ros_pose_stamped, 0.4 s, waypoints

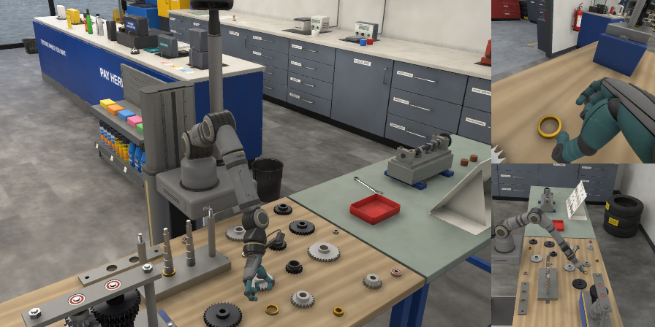R 629 -135 859, 55 14 -82, 24 -97 0, 31, tips 13 9 91, 13 69 91, 5 36 62. Base. Camera 1442 -782 1733, -74 53 -41, 58 81 0
pose: {position: {x: 0.6290, y: -0.1354, z: 0.8593}, orientation: {x: -0.947, y: -0.115, z: -0.298, w: 0.038}}
gripper: {position: 0.0310}
thumb: {thumb_x: 0.0129, thumb_y: 0.0092, thumb_z: 0.0911}
index: {index_x: 0.0129, index_y: 0.0691, index_z: 0.0912}
middle: {middle_x: 0.0050, middle_y: 0.0365, middle_z: 0.0621}
base: {forward: 0.0000, left: 0.0000, turn_left: 0.000}

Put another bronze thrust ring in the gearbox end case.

pose: {position: {x: 0.6548, y: -0.1262, z: 0.8173}, orientation: {x: -0.947, y: -0.112, z: -0.299, w: 0.035}}
gripper: {position: 0.0311}
thumb: {thumb_x: 0.0130, thumb_y: 0.0093, thumb_z: 0.0911}
index: {index_x: 0.0127, index_y: 0.0697, index_z: 0.0911}
middle: {middle_x: 0.0050, middle_y: 0.0367, middle_z: 0.0619}
